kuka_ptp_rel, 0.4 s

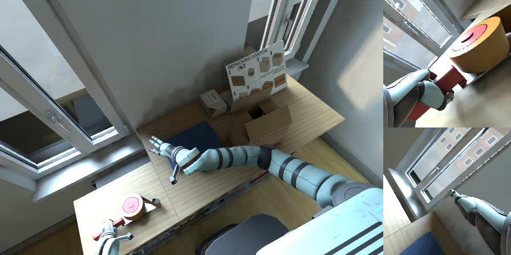R joints 57 10 -49 96 38 -98 83, 511 92 275, 30 9 -95, 91 28 31, 24, tips 47 87 62, 23 120 82, 4 127 89. L joints -1 37 -3 91 40 -56 31, 430 436 16, 4 4 -100, -99 -15 -5, 0, tips 14 -38 100, 17 -44 104, 3 -37 102. Torso joints 351. Base. Camera 134 123 983, 51 -22 -83, -48 -87 -7

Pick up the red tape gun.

R: PTP_REL {A1 0.01, A2 0.00, A3 0.00, A4 -0.05, A5 0.00, A6 0.05, A7 -0.02}
R: GRIP(24.2)
L: PTP_REL {A1 -3.03, A2 -6.28, A3 2.09, A4 4.09, A5 -21.82, A6 8.48, A7 1.20}
L: SET_thumb({thumb_x -0.3, thumb_y -1.0, thumb_z -0.4})
L: SET_index({index_x 0.1, index_y 1.9, index_z -0.3})
